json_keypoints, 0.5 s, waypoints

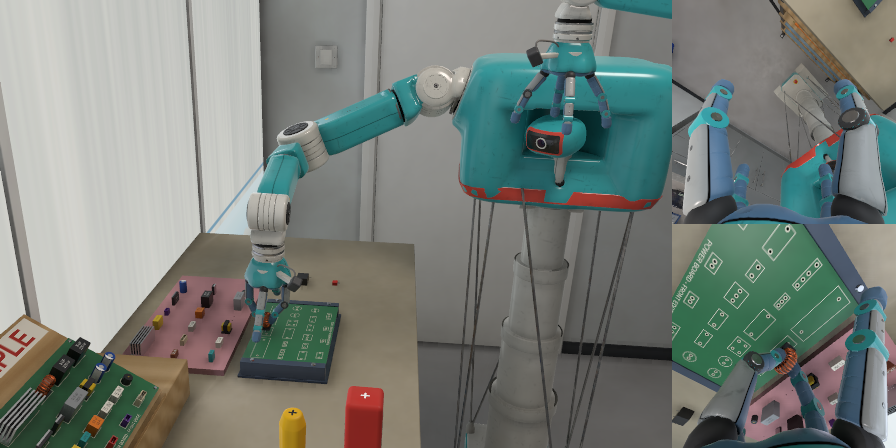R 431 -552 912, 1 -4 -100, 8 -100 4, 3, tips 0 -7 124, 92 0 112, 0 9 124, -92 0 112. L 350 -56 1304, 0 0 -100, 0 -100 0, 126, tips 0 73 123, 73 0 123, 0 -73 123, -73 0 123. Base. Camera 1465 -228 1512, -92 -17 -35, -19 98 2
{"right": {"points": [430.1, -547.9, 1031.9, 430.1, -540.7, 911.6, 431.9, -563.5, 912.4], "thumb": [0.0, -6.8, 124.2], "index": [92.3, 0.0, 112.1], "middle": [0.0, 9.4, 124.4], "ring": [-92.3, 0.0, 112.1]}, "left": {"points": [349.9, -56.1, 1423.8, 349.8, -129.1, 1303.8, 349.8, 17.0, 1303.8], "thumb": [0.0, 72.7, 123.1], "index": [72.8, 0.0, 123.1], "middle": [0.0, -72.8, 123.1], "ring": [-72.8, 0.0, 123.1]}, "base": [0.0, 0.0, 0.000]}

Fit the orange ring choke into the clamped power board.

{"right": {"points": [429.5, -548.1, 1027.7, 429.2, -541.4, 907.5, 430.7, -561.3, 908.0], "thumb": [0.0, -1.6, 121.8], "index": [91.3, 0.0, 112.1], "middle": [0.0, 3.1, 120.6], "ring": [-91.3, 0.0, 112.1]}, "left": {"points": [349.3, -56.0, 1423.9, 349.3, -129.1, 1303.9, 349.2, 17.0, 1303.9]}, "base": [0.0, 0.0, 0.001]}
